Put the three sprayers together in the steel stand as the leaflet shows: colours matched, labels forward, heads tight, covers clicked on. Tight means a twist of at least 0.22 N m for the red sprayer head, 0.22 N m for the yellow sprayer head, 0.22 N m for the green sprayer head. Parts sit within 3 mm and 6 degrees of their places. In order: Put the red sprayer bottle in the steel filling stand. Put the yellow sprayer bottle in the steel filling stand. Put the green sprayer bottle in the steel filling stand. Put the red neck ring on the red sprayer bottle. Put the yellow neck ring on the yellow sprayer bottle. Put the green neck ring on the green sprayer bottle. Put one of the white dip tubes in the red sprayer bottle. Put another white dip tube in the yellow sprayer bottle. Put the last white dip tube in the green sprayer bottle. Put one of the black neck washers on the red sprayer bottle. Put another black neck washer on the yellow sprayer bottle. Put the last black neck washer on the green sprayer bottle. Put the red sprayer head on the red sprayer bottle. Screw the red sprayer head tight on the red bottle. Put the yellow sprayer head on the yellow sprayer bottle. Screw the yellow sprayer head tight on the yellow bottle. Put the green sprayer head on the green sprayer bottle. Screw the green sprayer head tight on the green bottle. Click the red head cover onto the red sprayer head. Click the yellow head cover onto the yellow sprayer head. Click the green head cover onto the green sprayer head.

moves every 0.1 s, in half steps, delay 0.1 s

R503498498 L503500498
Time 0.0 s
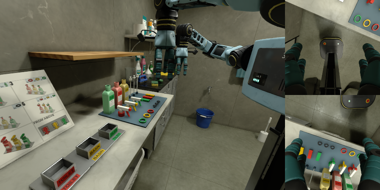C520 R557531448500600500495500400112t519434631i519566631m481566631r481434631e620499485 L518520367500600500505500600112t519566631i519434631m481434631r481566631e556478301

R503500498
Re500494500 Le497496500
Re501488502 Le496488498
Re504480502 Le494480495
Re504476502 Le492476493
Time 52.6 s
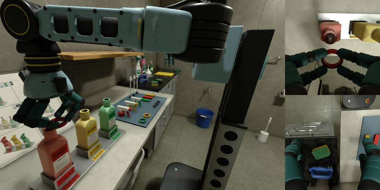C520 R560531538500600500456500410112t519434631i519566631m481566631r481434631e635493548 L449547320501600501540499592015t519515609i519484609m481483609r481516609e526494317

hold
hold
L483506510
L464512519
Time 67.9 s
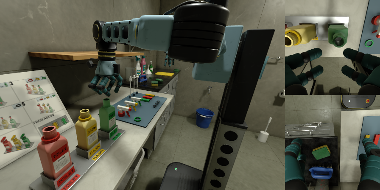C520 R561531538500600500456500410112t519434631i519566631m481566631r481434631e635493548 L470545372499600499541502591033t519525609i519476609m481475609r481525609e525494318

L587500612
L587500612503500498500
L586502611
L586502611e437522556
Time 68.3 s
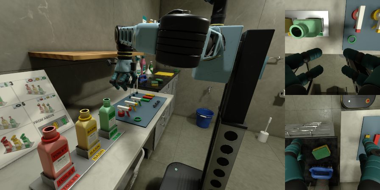C520 R561531538500600500456500410112t519434631i519566631m481566631r481434631e635493548 L484545390499600499541501591033t519525609i519476609m481475609r481525609e519497322

L582510606
L561546577
L537588544502500499500
L517620517
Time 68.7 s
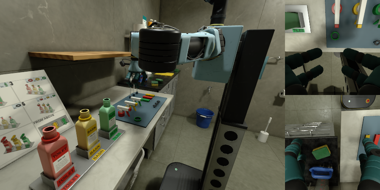C520 R561531539500600500456500410112t519434631i519566631m481566631r481434631e635493548 L495549406500600499541501591033t519525609i519476609m481475609r481525609e509501331

L508634504
L504636499
L503634498
L503618498
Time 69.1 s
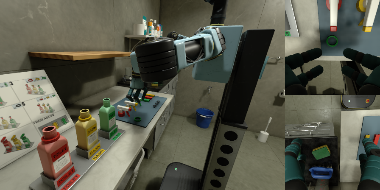C520 R561531538500600500456500410112t519434631i519566631m481566631r481434631e635493548 L496570407501600499540500591033t519525609i519476609m481475609r481525609e509507332

L503598498
L503564498
hold
hold
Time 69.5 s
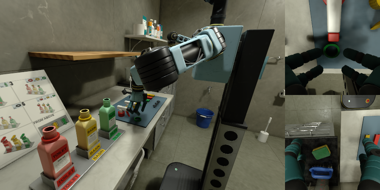C520 R561531539500600500456500410112t519434631i519566631m481566631r481434631e635493548 L497584407501600499541500591033t519525609i519476609m481475609r481525609e509513334

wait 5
L500500497
hold
hold
hold
L504518495
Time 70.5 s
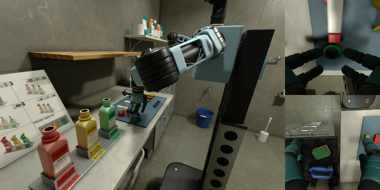C520 R561531539500600500456500410112t519434631i519566631m481566631r481434631e635493548 L497585407500600500541500591033t519525609i519476609m481475609r481525609e509513334

L505536494
L505548494
L502544496
L503530498
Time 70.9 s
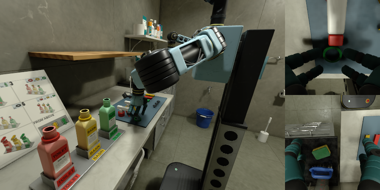C520 R561531539500600500456500410112t519434631i519566631m481566631r481434631e635493548 L497590407500600500541500591033t519525609i519476609m481475609r481525609e510514334

L502514499
hold
hold
hold
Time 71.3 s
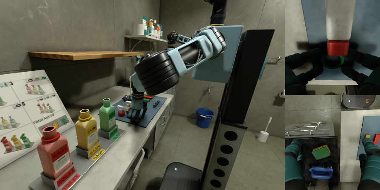C520 R561531539500600500456500410112t519434631i519566631m481566631r481434631e635493548 L497594406500600500541500591033t519525609i519476609m481475609r481525609e510516334

Lt500495500i500505500m500505500r500495500
hold
Lt500495500i500505500m500505500
Lt500495500i500505500m500505500r500495500
Lt500495500i500505500m500505500r500495500
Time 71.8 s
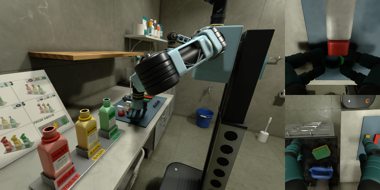C520 R561531539500600500456500410112t519434631i519566631m481566631r481434631e635493548 L497594406500600500541500591024t519520609i519480609m481480609r481521609e510516334

Lt500495500i500505500m500505500r500495500
Lt500499500i500501500m500501500r500499500
Lt500498498i500504497m500505497r500496497
L502486499
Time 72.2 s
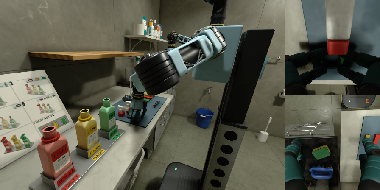C520 R561531539500600500456500410112t519434631i519566631m481566631r481434631e635493548 L497593406500600500541500591017t519516610i519483610m481483610r481517610e510516334

L500460497m500504497
L495428489m500504497
L484402475t500497498i500504497r500496497
L472386458i500505497m500505497r500495497
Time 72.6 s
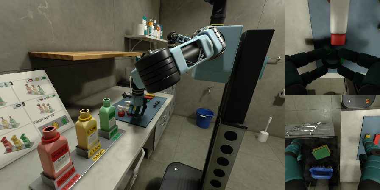C520 R561531539500600500456500410112t519434631i519566631m481566631r481434631e635493548 L496586406500600500541500591016t519516609i519484609m481484609r481517609e510514333

L464380447
L462378441t500496497i500506496m500506496r500494496
L460378438
L457380435t500495497i500507496m500508495r500493496
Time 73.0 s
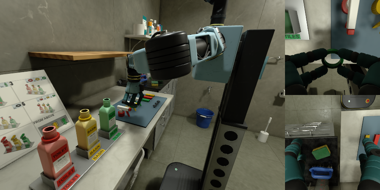C520 R561531539500600500456500410112t519434631i519566631m481566631r481434631e635493548 L491567398500600500541500591016t519516608i519484608m481484609r481516609e514504326

L452384431i500508495r500492495
L447402420t500494497m500509494r500491495
L438430409i500509494m500510493r500491494
L435458404
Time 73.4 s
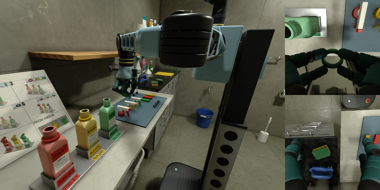C520 R561531539500600500456500410112t519434631i519566631m481566631r481434631e635493548 L483550386500600500541500591016t519516608i519484608m481484609r481516609e521497321

L441482412t500493495i500510493m500511492r500490493
L456494433
L475498459
hold
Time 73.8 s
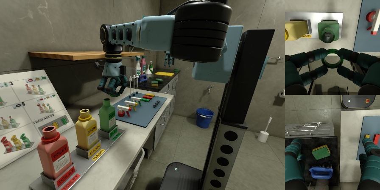C520 R561531538500600500456500410112t519434631i519566631m481566631r481434631e635493548 L473546373501600501541499591016t519516608i519484608m481484609r481516609e525494317

hold
L502500499
hold
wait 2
L483504510
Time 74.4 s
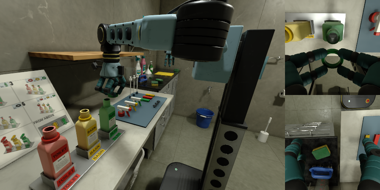C520 R561531538500600500456500410112t519434631i519566631m481566631r481434631e635493548 L473546372500600500541500591016t519516608i519484608m481484609r481516609e526494317

L464512519
L457522522
L463528517
L477528509
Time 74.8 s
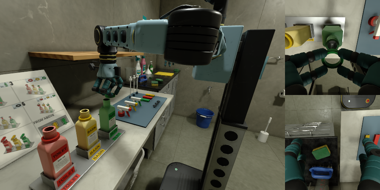C520 R561531538500600500456500410112t519434631i519566631m481566631r481434631e635493548 L468548374501600500541500591016t519516608i519484608m481484609r481516609e522496320

L491524504
L500526500
L503532500
L502538499500500500500
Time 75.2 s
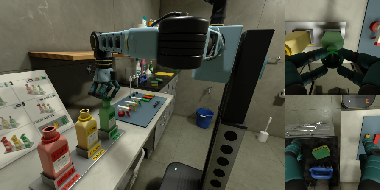C520 R561531538500600500456500410112t519434631i519566631m481566631r481434631e635493548 L465552375500600500541500591016t519516608i519484608m481484609r481516609e519498321

L502538499
L502528499
hold
hold
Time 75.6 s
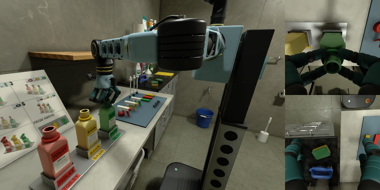C520 R561531538500600500456500410112t519434631i519566631m481566631r481434631e635493548 L465559375501600500541500591016t519516608i519484608m481484609r481516609e519499322

hold
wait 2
Lt500497498i500505497m500506496r500495497
Lt500499500i500500501m500500501r500499500
Lt500502500i500498500m500498500r500502500
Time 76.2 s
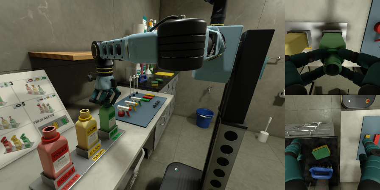C520 R561531538500600500456500410112t519434631i519566631m481566631r481434631e635493548 L465559375500600500541500591016t519516609i519484608m481484609r481517609e519499322

Lt500505500i500495500m500495500r500505500
Lt500509500i500491500m500491500r500509500
Li500493500m500493500r500507500
hold
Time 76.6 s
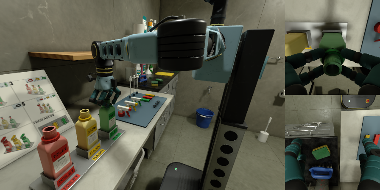C520 R561531538500600500456500410112t519434631i519566631m481566631r481434631e635493548 L465559375501600500541500591028t519522609i519478609m481478609r481522609e519499322

Li500498500
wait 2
L502478499
L502456499
L502440499
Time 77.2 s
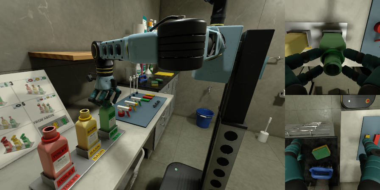C520 R561531538500600500456500410112t519434631i519566631m481566631r481434631e635493548 L465559375501600500541500591033t519525609i519475609m481475609r481525609e519499322

L503440500
L503458500
L503476500
hold
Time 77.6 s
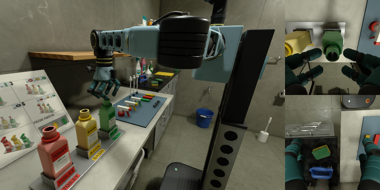C520 R561531538500600500456500410112t519434631i519566631m481566631r481434631e635493548 L465550375500600500541500591033t519525609i519475609m481475609r481525609e519498321

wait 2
Lt500500501i500500501m500500501r500500501
Lt500505507i500495507m500495507r500505507
Lt500517518i500482518m500482518r500518518
Lt500530521i500468521m500468521r500532521
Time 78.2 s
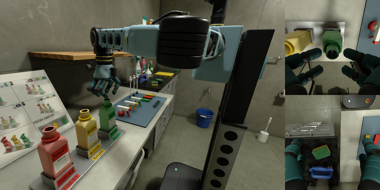C520 R561531538500600500456500410112t519434631i519566631m481566631r481434631e635493548 L465549375501600500541500591035t519526611i519475610m481474611r481526610e519498321

Lt500534515i500468516m500468516r500532516
Lt500523506i500473506m500474506r500526506
Lt500510501i500485501r500515501
Lt500505500
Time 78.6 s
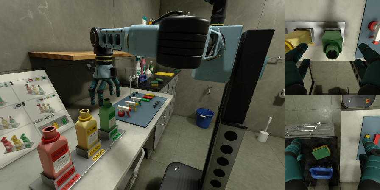C520 R561531538500600500456500410112t519434631i519566631m481566631r481434631e635493548 L465549375501600500541500591105t519561632i519441631m481441632r481559631e519498321

Lt500503499
L502498503t500496499i500507500m500507500r500493500
L507492522501500504500t500488499i500512500m500513500r500488500
L514486549504500509500i500512500r500488500
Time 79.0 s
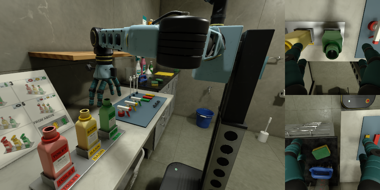C520 R561531538500600500456500410112t519434631i519566631m481566631r481434631e635493548 L465549376501600500541500591110t519563631i519437631m481438631r481563631e519498321

L522478581506500515500t500488500i500511500m500512500r500489500e477502517
L528470606509500519500t500488500i500511500m500512500r500489500e467506526
L531466621510500520500t500487500i500512500m500512500r500489500e457504536
L533466627511500522500t500488500i500511500m500512500r500489500e451510545
